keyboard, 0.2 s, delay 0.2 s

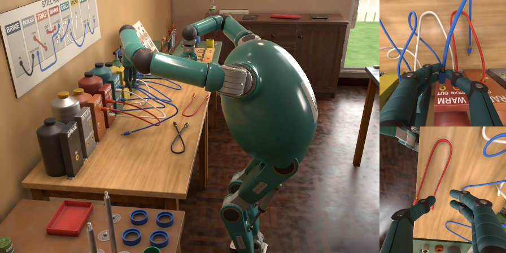R -23 670 1853, -5 100 4, -99 -5 -13, 27, tips 0 -23 145, 12 21 147, -12 21 147. L -285 622 1661, -4 100 -1, -21 -2 -98, 7, tips 0 13 144, 12 -9 146, -12 -13 147. Base. Camera 821, -1 45 89, 100 2 0

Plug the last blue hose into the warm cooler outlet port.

R> x1 L> a12 f14 w2 q1 x7
